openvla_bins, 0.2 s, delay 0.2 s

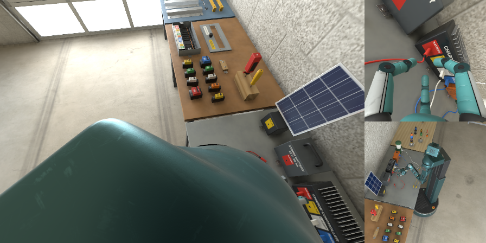R 458 323 564, 82 16 54, 38 56 -74, 43, tips 0 -30 153, 26 15 153, -26 15 153. Base. Head 41 64. Camera 720, 0 -44 -90

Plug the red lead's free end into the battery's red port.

127 128 126 128 128 128 75 128 128 128 128 128 128 128 128 128 128 128 128 128 128
